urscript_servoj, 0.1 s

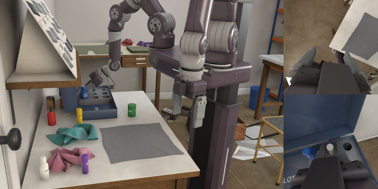R joints 63 41 68 69 -42 -49 0, 345 -504 59, 71 -28 -65, -37 -93 1, 40. L joints 29 3 38 125 0 14 -29, 269 302 222, 0 0 -100, 1 -100 0, 94. Torso joints 799. Base. Camera 772 907 574, -46 -82 -35, -88 48 3
servoj([1.1030, 0.7217, 1.1948, 1.2073, -0.7339, -0.8503, 0.0080]) # right
rq_move(148) # right
servoj([0.4994, 0.0460, 0.6595, 2.1874, 0.0077, 0.2445, -0.4991]) # left
rq_move(0) # left
set_torso([0.799])
set_base([0.000, 0.000, 0.0000])

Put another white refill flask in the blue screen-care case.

servoj([1.1087, 0.6023, 1.2020, 1.3042, -0.7486, -0.8392, 0.0215]) # right
servoj([0.5006, 0.0463, 0.6598, 2.1873, 0.0084, 0.2440, -0.5009]) # left
set_base([0.000, 0.000, -0.0001])
